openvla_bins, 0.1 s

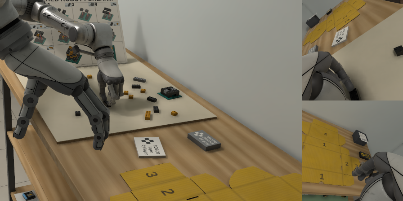R -142 49 672, -8 92 39, 100 8 2, 104, tips 9 -10 133, 25 112 135, 7 113 135, -11 113 131. L -145 7 1439, -7 92 37, -55 -35 76, 14, tips 16 -29 122, 18 -70 124, 7 -47 80, -11 -43 71. Base. Camera 598, 8 -92 -39

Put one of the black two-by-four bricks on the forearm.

128 128 128 128 128 128 255 128 128 128 128 128 128 128 128 128 128 128 128 128 125 127 128 128 128 0 128 127 128 128 128 128 128 128 128 128 128 128 128 128 128
